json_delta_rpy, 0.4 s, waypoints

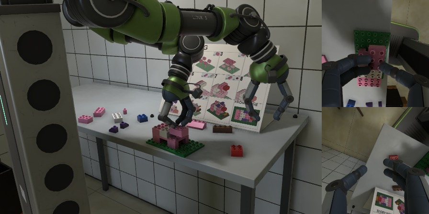R 366 -298 872, 1 0 -100, -70 71 -1, 33, tips 0 -26 146, 12 24 147, -12 24 147. L 246 -83 810, -1 0 -100, -99 -13 0, 14, tips 0 15 130, 12 -16 131, -12 -16 131. Base. Camera -265 -711 1138, 56 77 -31, 80 -60 -6

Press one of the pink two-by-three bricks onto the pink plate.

{"right": {"position": {"x": -0.3, "y": 0.0, "z": 0.0}, "rotation": {"roll": -0.1, "pitch": -0.1, "yaw": 0.0}, "thumb": {"thumb_x": 0.0, "thumb_y": 0.0, "thumb_z": -0.1}, "index": {"index_x": 0.0, "index_y": 0.1, "index_z": -0.1}, "middle": {"middle_x": 0.0, "middle_y": 0.2, "middle_z": -0.3}}, "left": {"position": {"x": -0.3, "y": 5.0, "z": -9.4}, "rotation": {"roll": -0.3, "pitch": -0.2, "yaw": -0.3}, "grip": 0.00, "thumb": {"thumb_x": 0.0, "thumb_y": -9.0, "thumb_z": -5.1}, "index": {"index_x": 0.0, "index_y": 8.0, "index_z": -4.0}, "middle": {"middle_x": 0.0, "middle_y": 7.0, "middle_z": -3.1}}, "base": {"forward": 0.0, "left": -0.1, "turn_left": 0.0}}
